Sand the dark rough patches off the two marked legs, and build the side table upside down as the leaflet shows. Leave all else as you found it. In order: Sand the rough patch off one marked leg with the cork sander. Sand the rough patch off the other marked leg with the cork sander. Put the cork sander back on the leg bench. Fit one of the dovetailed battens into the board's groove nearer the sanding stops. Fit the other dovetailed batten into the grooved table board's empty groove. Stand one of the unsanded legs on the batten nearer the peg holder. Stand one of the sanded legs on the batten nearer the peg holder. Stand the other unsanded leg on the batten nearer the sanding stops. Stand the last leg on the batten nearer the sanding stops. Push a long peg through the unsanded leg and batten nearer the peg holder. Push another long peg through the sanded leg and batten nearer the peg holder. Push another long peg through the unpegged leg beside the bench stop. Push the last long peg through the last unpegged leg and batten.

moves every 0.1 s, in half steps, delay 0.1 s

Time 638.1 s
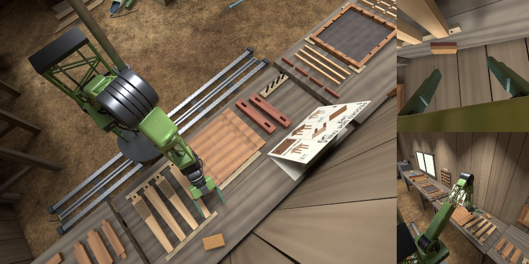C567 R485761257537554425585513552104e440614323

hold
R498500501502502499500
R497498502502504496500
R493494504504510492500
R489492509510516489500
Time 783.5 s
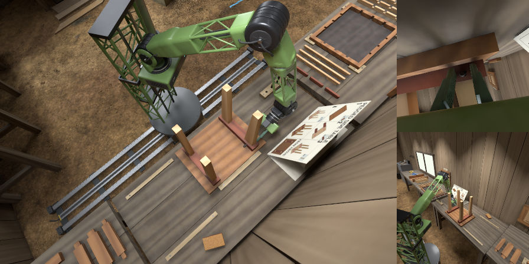C567 R541779346433550445563500423030e544641401

R527482523501496490500
R531476530503492483500
R534478533505490478500
R534478537506490472500
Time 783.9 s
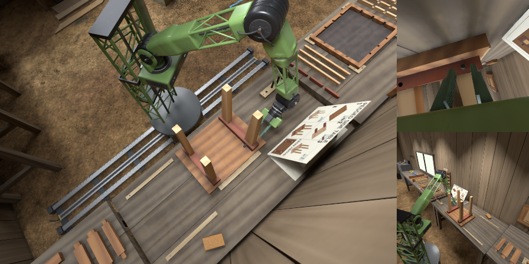C567 R547775352441557443567495426030e543635406

R535480542508488468500
R531480547509488466500
R527480549511488466500
R526482550514488467500
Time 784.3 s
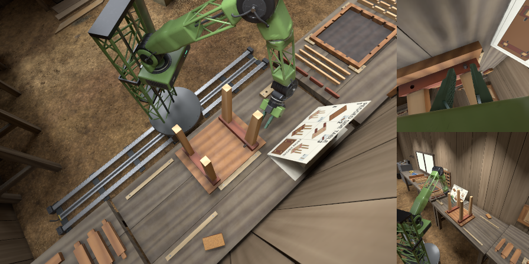C567 R554771361461572442570482431030e537621415

R526482555515490468500
R526482557518492469500
R523482557520492468500
R521480558521494470500
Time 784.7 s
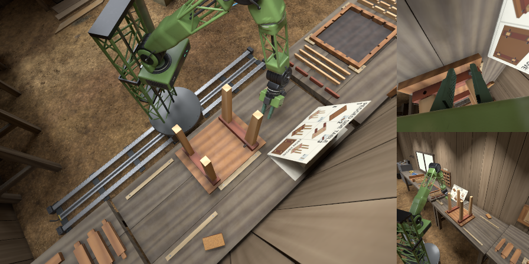C567 R560767373484585450570473433030e529608422

R521482561522494471500
R522482562525494472500
R519482562526496471500
R519484562527496472500
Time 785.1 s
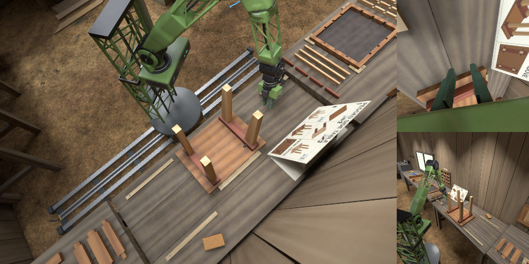C567 R565762387506593464566470432030e520598426

R518484564528496477500
R519484566529496479500
R519484566531496477500
R518488567533498481500
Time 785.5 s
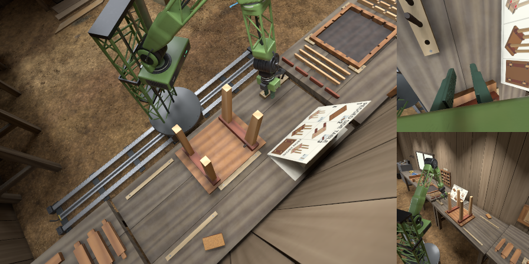C567 R569759401523596484563473428030e514592428

R516490568534498482500
R517496570536496486500
R518500567536496489500
R519506562535496491500
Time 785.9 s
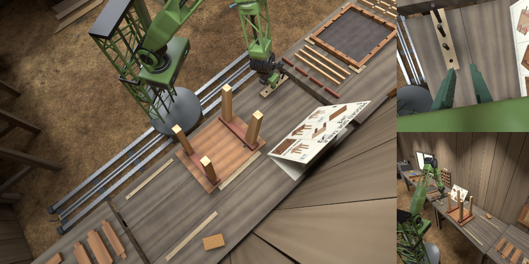C567 R573757416535593509562484423030e511590428

R518512553532496494500
R516516535527498497500
R513516523519498497500
R508510512511500498500
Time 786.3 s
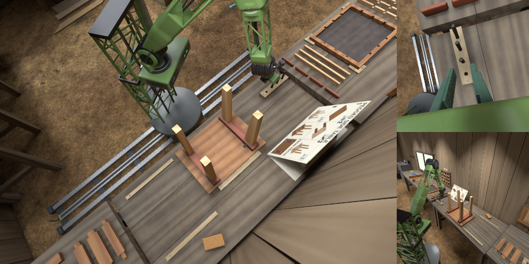C567 R576759427538588529563498422030e515594425

R503506505504500499500
hold
hold
hold
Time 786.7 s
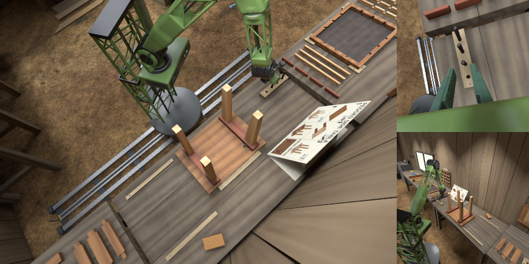C567 R577760428539587532563500423030e517596423

R504506502
R508512504
R510522508
R512528511
R515532512
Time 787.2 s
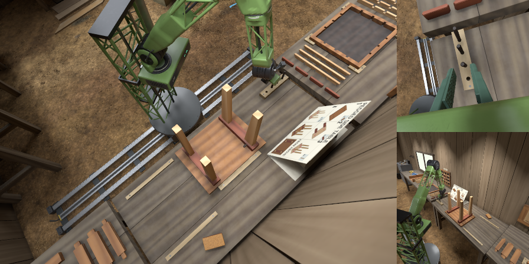C567 R578763429539587532563500423030e520598423

R515532512
R511526510
R508522509
R506514506
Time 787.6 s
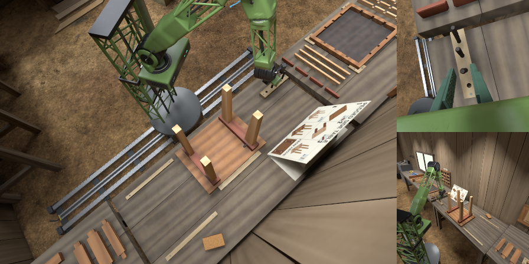C567 R581769431539587532563500423030e526604424

R504508502
hold
hold
R500500500500500500469
